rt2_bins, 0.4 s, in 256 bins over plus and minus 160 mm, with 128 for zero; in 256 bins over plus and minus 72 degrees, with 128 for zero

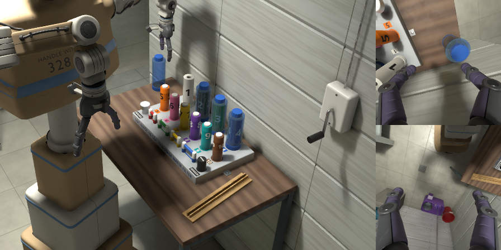R 367 -180 505, 0 0 -100, 0 100 0, 126, tips 0 -74 146, 0 74 147. L -93 672 213, 0 0 -100, -83 56 0, 84, tips 0 51 146, 0 -50 147. Base. Camera 1197 -938 1410, -46 64 -61, 80 61 4

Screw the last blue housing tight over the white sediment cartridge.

0 128 128 128 128 128 128 0 128 128 128 128 128 128 96 138 116 127 128 147 84 128 128 128 128 128 128 128 128 128
